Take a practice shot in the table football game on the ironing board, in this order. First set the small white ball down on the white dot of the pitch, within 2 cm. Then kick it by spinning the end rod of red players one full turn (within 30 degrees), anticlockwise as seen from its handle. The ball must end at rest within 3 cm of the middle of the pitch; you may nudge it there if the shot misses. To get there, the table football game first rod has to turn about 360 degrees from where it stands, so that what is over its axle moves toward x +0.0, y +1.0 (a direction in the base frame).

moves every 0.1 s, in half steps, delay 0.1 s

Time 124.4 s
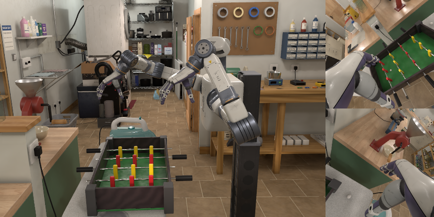C515 R430591642500600500400500500096t515488623i521606624m504606625r487607622l472604602e487567716 L513574546500600500600500500096t515512623i521394624m504394625r487393622l472396602e571593515

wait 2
Ri501500500r500489501l500498501
Ri502500500m501500500r500458494l502476507
Ri502500500m502500500r502437467l506446496
Rm502500500r503449447l507439468
Rr502477457l505461455
Rl501489465
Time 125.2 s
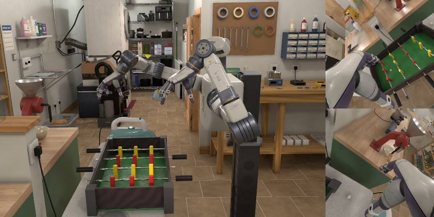C515 R430591642500600500400500500096t515488623i523605624m506606625r489543590l477550597e487567716 L513574546500600500600500500096t515512623i521394624m504394625r487393622l472396602e571593515

Rr500500496l500501484
Rt500501500i501499500m500499500r500501495
R500518500500504500500t500512501i500485501m500488500l501501497
R500548498500508500500i500485501
R498584498500514500500t500514501i500487500m500488500
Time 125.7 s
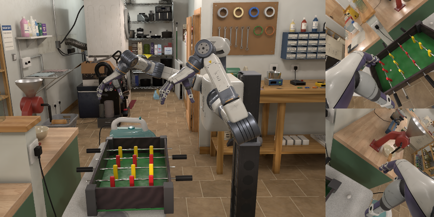C515 R430592642500600500400500501096t515491624i524601625m506603625r490540567l479539561e487567716 L513574546500600500600500500096t515512623i521394624m504394625r487393622l472396602e571593515

R496610498500520500500t500512500i500489500m500488500
R498626496500524500500t500513500i500488500m500488500
R498628494500524500500t500513500i500488500m500488500
R500630496500524500500t500510500i500495500m500489500
R498628496500524500500t500503500i500496500m500495500e493570480
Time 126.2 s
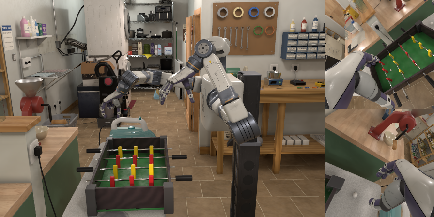C515 R429620641500600500402500518053t515512624i523579625m506583625r490540566l479539560e484580715 L513574546500600500600500500096t515512623i521394624m504394625r487393622l472396602e571593515

R498612498500522500500t500502500m500496500
R498586498500516500500
R500554498500510500500t500508499i500495499m500495499r500500498l500500498
R502522498t500503500i500498500m500498500r500500499l500500499
Rt500499500i500501500m500501500r500499500l500499500
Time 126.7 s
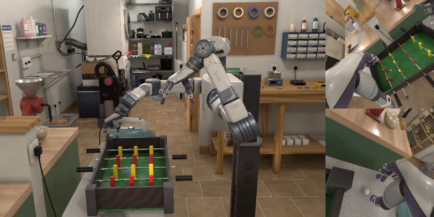C515 R429645640500600500406500534040t515519624i523574625m506575625r490540566l479540559e483593710 L513574546500600500600500500096t515512623i521394624m504394625r487393622l472396602e571593515

Rt500497500r500500501
Rt500498500l500500501
R500506500t500501500m500499500
R500528500t500508499i500496500m500496499r500500499l500500499
R500550500t500503500m500496500r501500500l501500500
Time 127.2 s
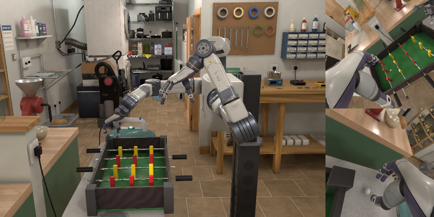C515 R429646640500600500406500534041t515519624i523575625m506575625r490540566l478539560e483593710 L513574546500600500600500500096t515512623i521394624m504394625r487393622l472396602e571593515

R500560500t501508499i500496500m500496499r500500499l501500499
R502560500t500499500i501500500m500500501r500500501l500500501
R502552500t500507499i500497499m500497499r499500499l500500499
R500542500t500497501i500501500m500501501r500500501l500500501
R500524502t500497501
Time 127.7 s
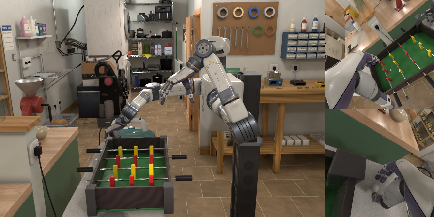C515 R429659640500600500406500534030t515525624i524571625m506571625r490540566l479539559e483600709 L513574546500600500600500500096t515512623i521394624m504394625r487393622l472396602e571593515

hold
hold
hold
Rt500505500i500496500m500494500
hold
Rt500505500i500496500m500494500
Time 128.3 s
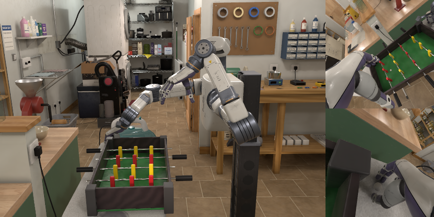C515 R429662641500600500406500534032t515523625i524571625m506571626r490540567l479539560e483602709 L513574546500600500600500500096t515512623i521394624m504394625r487393622l472396602e571593515

Rt500505500i500496500m500494500
Rt500504500i500496500m500494500
Rt500504500i500496500m500494499
Rt500502500i500496500
Rt500500499i500496500m500499499
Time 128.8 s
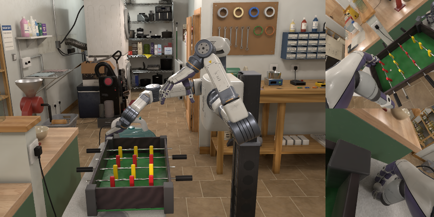C515 R429662641500600500406500534018t515530625i524565625m506562626r490540567l479539560e483602709 L513574546500600500600500500096t515512623i521394624m504394625r487393622l472396602e571593515

Ri500495500
Ri500495500
Rt500502500i500500499
Rt500508499i499499499m500497499r500500498l500500499
Rt501514497i499496498m500494498r500500497l501500497
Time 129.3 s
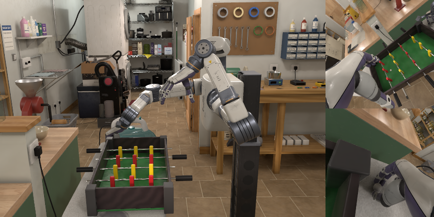C515 R429662641500600500406500534017t515528624i524559626m506561625r490540567l479539560e483602709 L513574546500600500600500500096t515512623i521394624m504394625r487393622l472396602e571593515

Rt501515495i499494498m500493497
R500494498t501509498i499495499m500495498r500500497l501500497
R500470498r500500497l501500497
R500446500r500500497
R500436502t500509497r500500497l500500498
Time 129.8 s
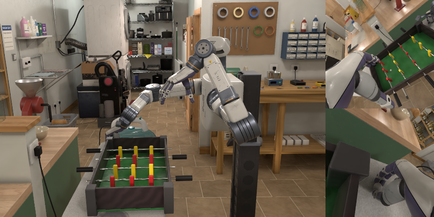C515 R429660640500600500406500534014t516531624i524560625m506560625r490540562l479539556e483600709 L513574546500600500600500500096t515512623i521394624m504394625r487393622l472396602e571593515

R500444500r500500497l500500498
R500466498
Rr500501498l500501498
hold
hold
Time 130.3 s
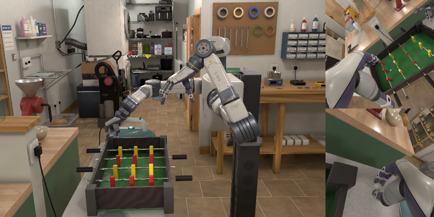C515 R429649640500600500406500534014t515531624i523560625m506560625r491540558l479540553e483594710 L513574546500600500600500500096t515512623i521394624m504394625r487393622l472396602e571593515

Rr499501499l500501499
R500496500 L500494500
R500484500e500490500 L500482500e498484500
R500466500t501509498r500501499l500501499e500472500 L500468500e500468500
R500452502e500456500 L500452500e498454500
R502442502e500448500 L502442500e494446500
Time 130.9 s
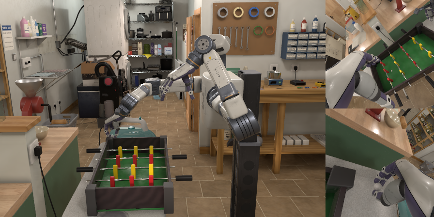C515 R429644640500600500406500534014t515531624i523560625m506560625r490542557l478542551e483592710 L513569546500600500600500500096t515512623i521394624m504394625r487393622l472396602e571590515

R500446500e500450500 L502446502e496448500
R500452500e500452498 L500452502e498452500
R500456500e500454498 L498456500e500454500
R500456500e500454500 L498456498e502454500
R500462500e500458498 L500462500e508460500
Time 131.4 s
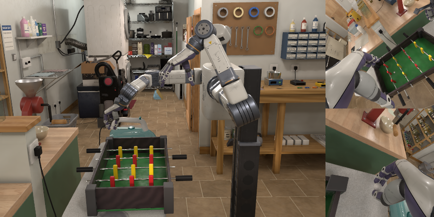C515 R429631640500600500406500534014t515531624i523560625m506560625r490542556l478542551e483579710 L513556546500600500600500500096t515512623i521394624m504394625r487393622l472396602e570577515

R500476500e500470498 L502476500e510472500
hold
hold
hold
hold
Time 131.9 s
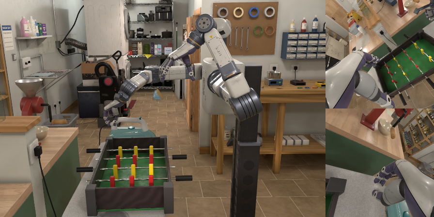C515 R429627640500600500406500534014t515531624i523560625m506560625r490542556l478542551e483573710 L513552546500600500600500500096t515512623i521394624m504394625r487393622l472396602e571571515

hold
hold
R500498500 B500501505
B500504516
B500507529
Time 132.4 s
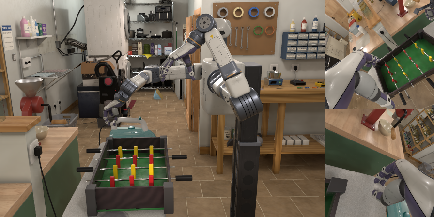C515 R429627639500600500406500533014t515531624i523560625m506560625r490542556l478542551e483573710 L514551545500600500600500501096t515512623i521394624m504394625r487393622l472396602e572571515

B500510541
B501513551
B502515560
B502517568
B502518573
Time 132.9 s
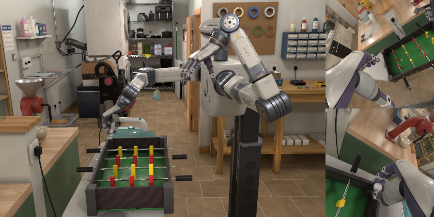C515 R435627605500600500401500516014t515531624i523560625m506560625r490542556l478542551e475573687 L535551527500600500598500519096t515512623i521394624m504394625r487393622l472396602e594571509

B504519576
B506519579
B507519580
B507518575
B508517572
